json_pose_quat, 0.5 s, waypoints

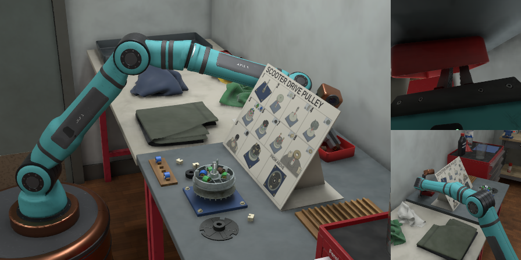R 1104 -10 24, 58 -51 -63, 66 75 0, 15. Base. Camera 942 -1606 786, -16 89 -42, 98 17 -1
{"arm": {"position": [1.104, -0.010, 0.024], "rotation": [0.400, 0.319, 0.846, -0.152], "gripper": 0.015}, "base": [0.000, 0.000, 0.000]}

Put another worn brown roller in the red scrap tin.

{"arm": {"gripper": 0.030}}
